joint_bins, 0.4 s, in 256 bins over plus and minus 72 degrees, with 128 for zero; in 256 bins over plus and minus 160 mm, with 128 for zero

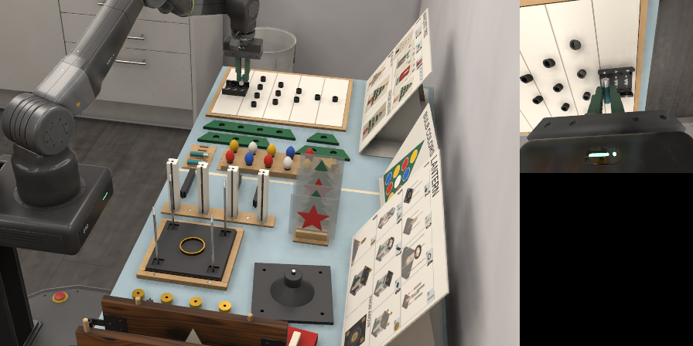R joints -66 67 39 0 74 156, 407 624 59, 0 0 -100, -100 0 0, 13. Torso joints 433. Base. Camera 764 -1254 1041, -13 81 -57, 98 17 2

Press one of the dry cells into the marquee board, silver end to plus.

128 130 128 128 125 128 0 128 128 128 128
